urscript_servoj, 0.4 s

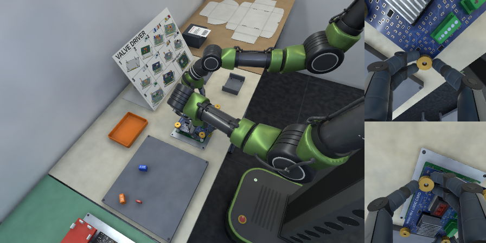R joints -17 9 78 7 -48 169, 566 -61 48, 0 0 -100, -90 -43 0, 18, tips 0 -18 145, 12 17 147, -12 17 147. L joints -12 9 79 32 -113 55, 454 84 48, 0 0 -100, -80 -60 0, 19, tips 0 19 146, 12 -17 147, -12 -17 147. Torso joints 816. Base. Camera 283 507 766, 30 -50 -81, -88 -46 -5
servoj([-0.3010, 0.1645, 1.3654, 0.1236, -0.8391, 2.9443]) # right
rq_move(219) # right
set_thumb([0.000, -0.018, 0.145]) # right
set_index([0.012, 0.017, 0.147]) # right
set_middle([-0.012, 0.017, 0.147]) # right
servoj([-0.2175, 0.1576, 1.3751, 0.5559, -1.9640, 0.9636]) # left
rq_move(217) # left
set_thumb([0.000, 0.019, 0.146]) # left
set_index([0.012, -0.017, 0.147]) # left
set_middle([-0.012, -0.017, 0.147]) # left
set_torso([0.816])
set_base([0.000, 0.000, 0.0000])

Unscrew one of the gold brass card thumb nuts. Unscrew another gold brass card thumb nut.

servoj([-0.2183, 0.2230, 1.2894, 0.5778, -1.0831, 2.1239]) # right
rq_move(255) # right
set_thumb([0.000, -0.002, 0.138]) # right
set_index([0.012, 0.004, 0.142]) # right
set_middle([-0.012, 0.004, 0.142]) # right
servoj([-0.1782, 0.0388, 1.5216, 0.6886, -1.5954, 1.5123]) # left
rq_move(255) # left
set_thumb([0.000, 0.001, 0.139]) # left
set_index([0.012, -0.004, 0.142]) # left
set_middle([-0.012, -0.004, 0.142]) # left
set_base([0.000, 0.000, 0.0001])
